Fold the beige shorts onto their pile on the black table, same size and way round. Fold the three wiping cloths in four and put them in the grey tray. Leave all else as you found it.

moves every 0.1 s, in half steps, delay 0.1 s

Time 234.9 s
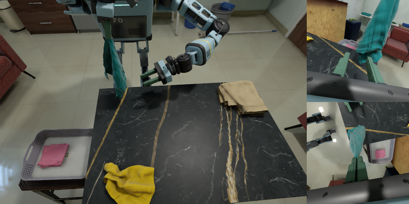C554 R461585388483599498514500401002e400547417 L490638385407521469468500595040e591619461

R500500500498468501500 L500502494500504500500
R500500500498468501500 L500500494500506500500
R500500500500468500500 L500500494500506500500
R500500500500468500500 L501500496500506500500
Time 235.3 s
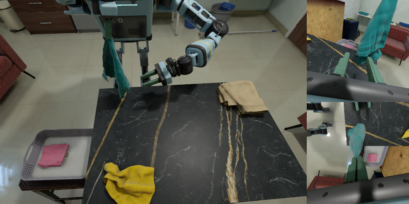C554 R461585388484598493538500407002e399547416 L490638384406521472472500596040e590620459

R500500500500468500500 L499502496
R500500500500468500500 L499502496500504500500
R500500500499468498500 L498502494500506500500
R500500500499468498500 L498500494500506500500
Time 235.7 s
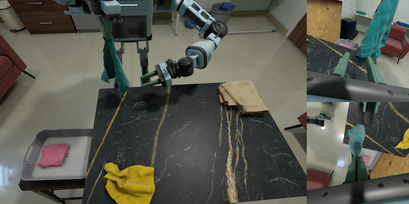C554 R461585388486598490559500419002e397548416 L490638383405521476475500597040e588621458

R500500500500468500500 L498500494500506500500
R500500500500470500500 L499500496
R500500500500468500500e490500501 L499500496500504500500
R500500500500468500500 L497502497500506500500
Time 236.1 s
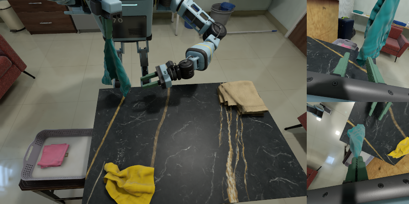C554 R461585388489599487576500435002e395549415 L490638382405521479479500598040e587621456

R500498500500468500500 L496500495500506500500
R500498500500468500500 L497500497500506500500
R500500500500468500500 L497502497500504500500
R500502500500468500500 L497502497500504500500
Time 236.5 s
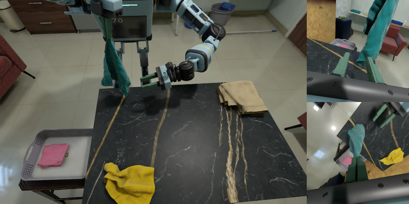C554 R461585388492598485589500455002e393550415 L489639381404521483483500599040e585622454

R500500500499468498500 L497500497500506500500
R500500500499470498500 L497500497500506500500
R498500501498472501500 L497500497500504500500
R498500501498478501500 L497502497500504500500
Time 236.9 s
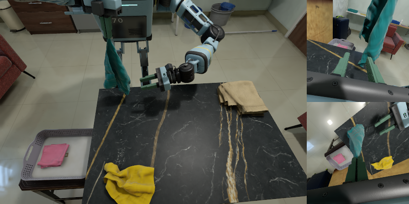C554 R461585388496599483597500477002e391552414 L488639380403521487487500599040e584622452

R500500500500482500500
R500500500502486499500 L498500499500502500500
R500500500500492500500
R500500500500496500500
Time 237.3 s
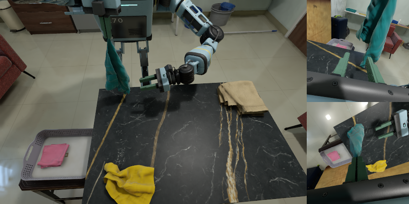C554 R461585388498599483599500489002e390553414 L488639380403521489489500599040e583622451

hold
hold
hold
hold
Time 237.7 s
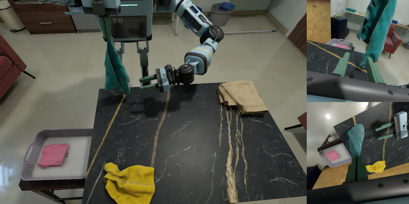C554 R461585388498599483600500490002e390553414 L488639380403521489489500599040e583622451

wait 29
L496498499
L489498497
L478496496501502502500
L472496496501502502497
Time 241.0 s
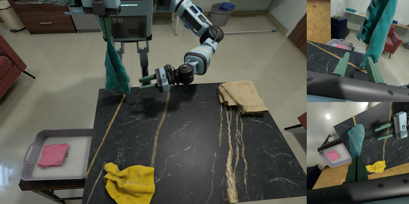C554 R461585388498599483600500490002e390553414 L486639380403521489489500599040e581623450

L467494495499502502500
L465494495499502502500
L465494493
L465494493501502502500
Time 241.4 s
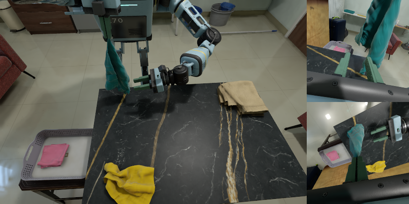C554 R461585388498599483600500490002e390553414 L479637378402519491491500600037e577624446

L465494495
L468494497499502502500e482496482
L476494496e487496485
L486498496
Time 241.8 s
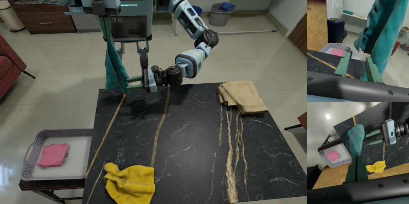C554 R461585388498599483600500490002e390553414 L472636377402518492492500600037e573624442

L494500500
R500498500 L498498501
hold
hold
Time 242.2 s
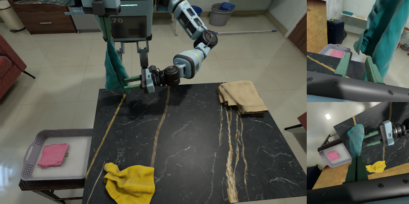C554 R461585388498599483600500490002e390553414 L471636377402517492492500600037e573624442

hold
L496500499
L491500498
L483500499
L477502498
L475502499
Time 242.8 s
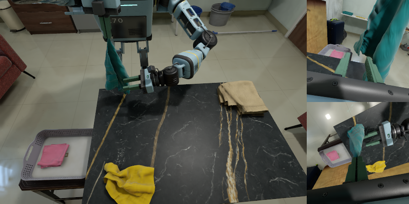C554 R461585388498599483600500490002e390553414 L468636377402517492492500600037e571624440

L475502499
L472502498
L472502498
L472500498
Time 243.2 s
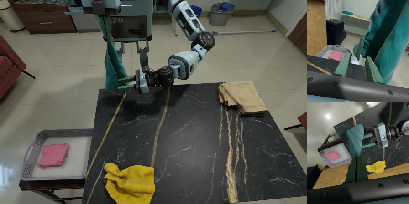C554 R461585388498599483600500490002e390553414 L462636377402517492492500600037e568625438

L474502497
L483502499
L489500499
hold
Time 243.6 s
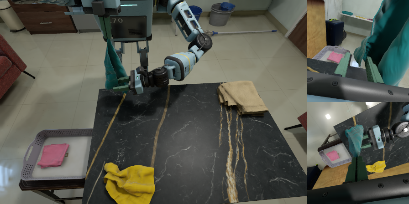C554 R461585388498599483600500490002e390553414 L458637376402517492492500600037e565625436

L498500501
hold
hold
hold
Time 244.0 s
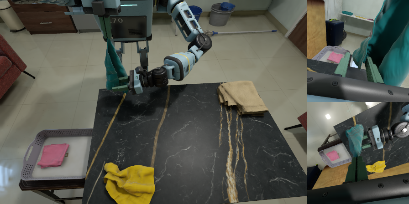C554 R461585388498599483600500490002e390553414 L457636376402517492492500600037e565625436

hold
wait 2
L500500500500502500489
hold
hold
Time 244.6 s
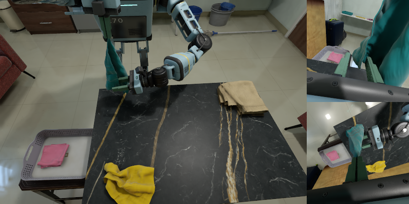C554 R461585388498599483600500490002e390553414 L457637376402517493493500600028e565625436

hold
L500500500500500500491
hold
hold
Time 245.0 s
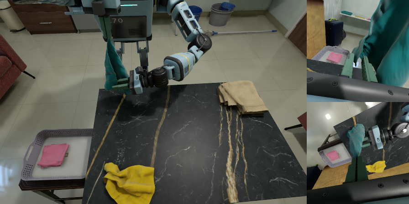C554 R461585388498599483600500490002e390553414 L457637376402517493493500600017e565625436

hold
L500500500500500500492
hold
hold
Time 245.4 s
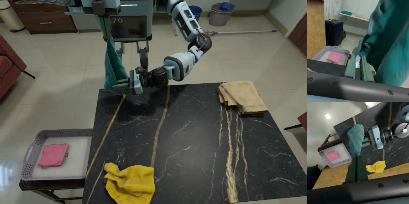C554 R461585388498599483600500490002e390553414 L457637376402517493493500600009e565625436

hold
L500500500500500500491
hold
hold
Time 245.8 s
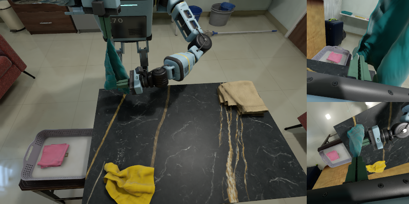C554 R461585388498599483600500490002e390553414 L457637376402517493493500600002e565625436

hold
hold
hold
hold
hold
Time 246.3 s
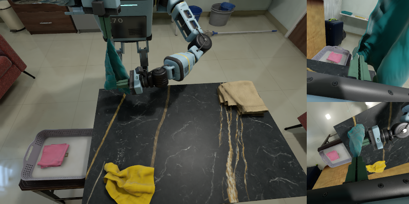C554 R461585388498599483600500490002e390553414 L457637376402517493493500600002e565625436

hold
hold
hold
L504500501
Re501490504 L511500501501498498500
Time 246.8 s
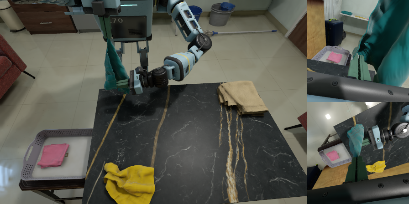C554 R461585388498599483600500490002e390553414 L458637376402517493493500600002e565625436

R500500500502498501500 L521498502502498493500
Re501490504 L533496505501500489500
R498502501504498501500e499490504 L541494507501500487500
R496504499504498501500e499490504 L546494508502500485500
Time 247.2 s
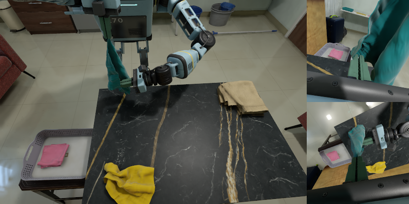C554 R461585388498599485600501491002e390551415 L464636377403524492492500600002e570620438

R496504499507498502500e499498502 L549492511501500483500
R496504499507498502500 L549490511501500483500
R494506500507498502500 L546490510501500483500
R492508500504498501500 L545488510501500483500
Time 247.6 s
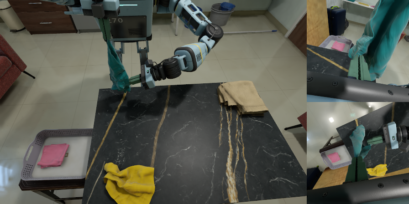C554 R460586388497599490600503493002e390551415 L474634379407536492492500600002e578612440

R491508498506496498500 L541488511503500480500
R491510498505496496500 L541488511502500479500
R489512499507496494500 L539488512502500477500
R485516500508496491500 L537486512503500474500e515444502
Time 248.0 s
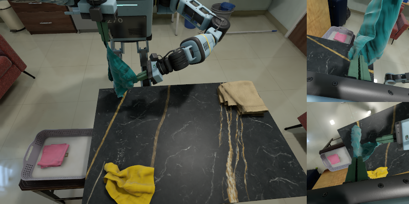C554 R458589387499600494600500495002e387553414 L483631382414550493491500600002e583603443

R483520499507496490500 L533484513502500472500
R482520497507494490500 L531482512502500472500
R483520499507494490500 L529482513502500472500
R485520498505494488500 L524480512502502472500
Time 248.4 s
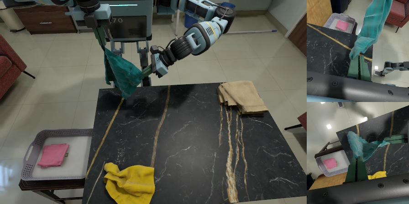C554 R454593387507600500600493499002e380558413 L490628385426567494491500600002e585592443

R487522499501494489500 L522478512502502472500
R487520499499494490500 L520478511502500472500
R489520499499494490500 L519476509502500472500
R489520499499492490500 L515474510502500472500
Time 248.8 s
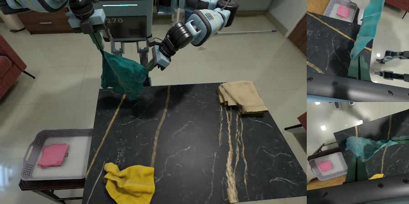C554 R452598387515599500599485503002e374563413 L495623387441581495492500600002e584584442

R489522499501492489500 L513472509502500472500
R489522499501494489500 L511470509502500472500
R493522498501498489500e476514505 L509470508503500474500
R494520500500498492500e478516504 L507470509503500474500
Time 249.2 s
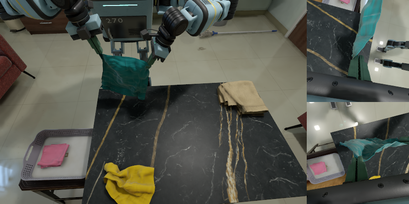C554 R450602387523597502597477507002e368568414 L497617389459591497492500600002e580575439

R494518500500500492500e482524501 L506468507502500472500
R494518500502500491500e482530501 L506466507503500474500
R495516497502500491500 L506470505502500479500
R498516499500500494500 L506478505501500483500
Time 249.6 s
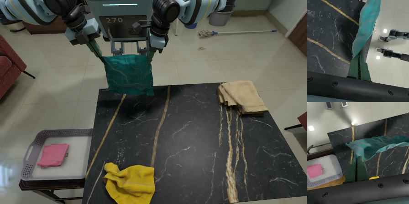C554 R448607387528596503596471508002e364574414 L498610390476597498492500600002e574567436

R500506500499500496500 L502482501501500487500
R498504501499500498500 L501490502500500492500
hold
hold
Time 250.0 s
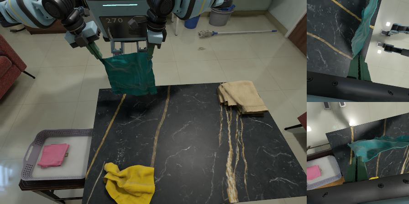C554 R448608387530595502595470508002e363575415 L499608391483598498492501600002e572564435

hold
hold
hold
hold
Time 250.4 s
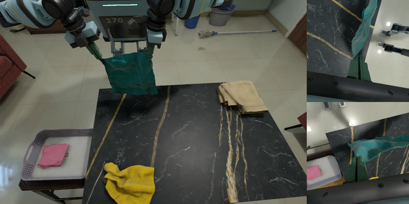C554 R448608387530595502595470508002e363575415 L499608391483598498492501600002e572564435

hold
hold
hold
hold
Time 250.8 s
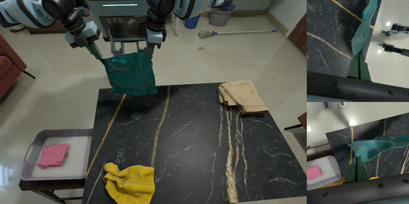C554 R448608387530595502595470508002e363575415 L499608391482598498492501600002e572564435

hold
hold
hold
hold
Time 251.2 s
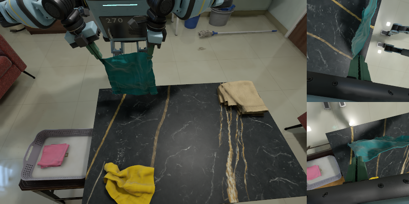C554 R448608387530595502595470508002e363575415 L499608391482598498492500600002e572564435

hold
hold
hold
hold
hold
